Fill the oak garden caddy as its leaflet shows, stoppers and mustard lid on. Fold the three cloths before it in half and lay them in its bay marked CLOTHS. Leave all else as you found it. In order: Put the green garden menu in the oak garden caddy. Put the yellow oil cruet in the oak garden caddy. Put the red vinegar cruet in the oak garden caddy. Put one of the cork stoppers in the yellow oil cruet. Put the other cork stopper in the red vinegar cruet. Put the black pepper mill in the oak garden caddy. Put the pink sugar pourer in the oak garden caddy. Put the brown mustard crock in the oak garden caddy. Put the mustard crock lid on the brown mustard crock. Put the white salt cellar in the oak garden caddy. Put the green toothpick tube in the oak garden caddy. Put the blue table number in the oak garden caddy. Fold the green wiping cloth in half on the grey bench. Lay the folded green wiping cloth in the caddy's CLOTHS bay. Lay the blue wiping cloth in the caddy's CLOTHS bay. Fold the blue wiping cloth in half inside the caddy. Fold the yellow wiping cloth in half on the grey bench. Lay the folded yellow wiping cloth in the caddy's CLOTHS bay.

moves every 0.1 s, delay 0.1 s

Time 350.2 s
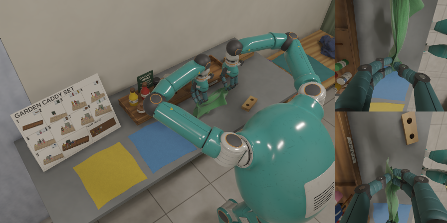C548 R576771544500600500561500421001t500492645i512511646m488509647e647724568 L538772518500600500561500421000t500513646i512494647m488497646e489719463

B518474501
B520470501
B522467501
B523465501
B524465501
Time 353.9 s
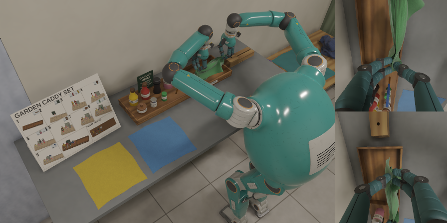C548 R577770605491599512560515422001t500492645i512511646m488509647e654724612 L539771578492599512560514421000t500513646i512494647m488497646e507720508

R483501523505500503500 L483501523505500503500
R483501523504500504500 L483501523505500503500
R484501524504500504500 L483501524504500504500
R484502524505500503500 L483502524504500504500
R484504523505500503500 L485503523505500503500
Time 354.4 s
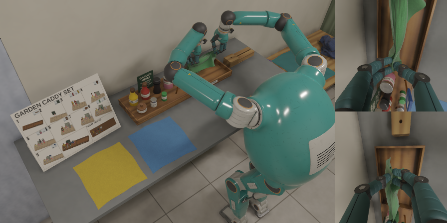C548 R568770618486597519559524423001t500492645i512511646m488509647e649725611 L530771591486597519559524423000t500513646i512494647m488497646e509722512

R485509520505500504500 L485509520505500503500
R488515517505500503500 L488515517505500503500
R493519511504500502500 L493519510504500503500
R497519504502500502500 L497519504503500502500e498506499
R500516500501500502500 L499515501
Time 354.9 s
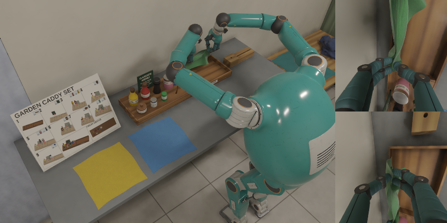C548 R561777627481595527558532425001t500492645i512511646m488509647e647730611 L524778600481594527557533425000t500513646i512494647m488497646e510726514

R501510500501500501500 L500509500501500501500
R500504499
hold
R500500500 L500500500
hold
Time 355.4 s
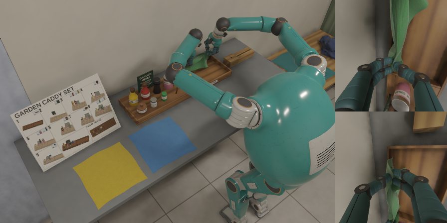C548 R561781627480594528557534425001t500492645i512511646m488509647e647731611 L524782600480594528557534425000t500512646i512494647m488497646e509727513

hold
hold
hold
hold
hold
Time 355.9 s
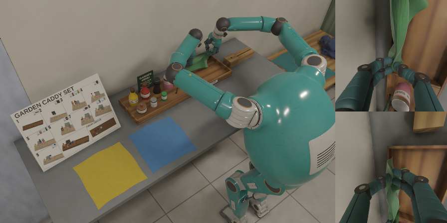C548 R561781627480594528557534425001t500492645i512511646m488509647e647731611 L524782600480594528557534425000t500512646i512494647m488497646e509727513

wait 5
R499500502 L498500501
R498500503 L497500503
R497500504 L497501504
R496500504 L497501504
R497501505 L496501504
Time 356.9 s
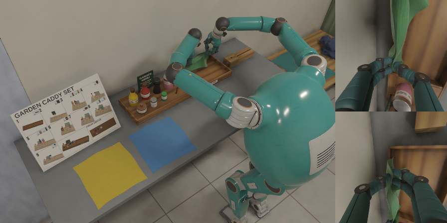C548 R560781628480594528557534425001t500492645i512511646m488509647e646731611 L522782601480594528557534425000t500512646i512494647m488497646e510727514

R497501504 L497501504
R499503503 L498503502
R499505501 L499505501
R500506501 L499506500
R500506500 L500506500
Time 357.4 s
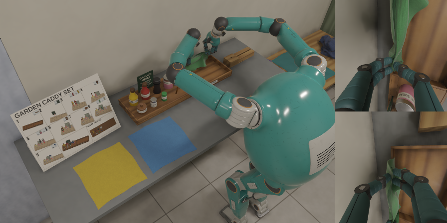C548 R559783630480594528557534425001t500492645i512511646m488509647e645732610 L521784603480594528557534425000t500512646i512494647m488497646e510728515

R501505499 L500505499
R501504497501500501500 L502504497501500500500
R502502497 L502503496
R503502496 L503502496
R504502496 L503502496
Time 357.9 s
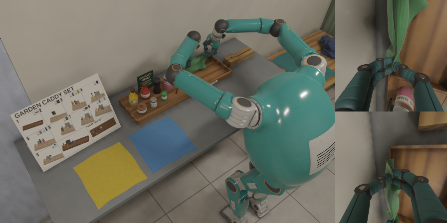C548 R560785628479594528557535426001t500492645i512511646m488509647e647733611 L522786601480594529557535426000t500512646i512494647m488497646e509729514

R504502496 L503502495
R503502495501500500500e504497501 L503502495501500501500
R503502495 L503502495
R503501495 L503502495
R504501496500500501500 L503501496
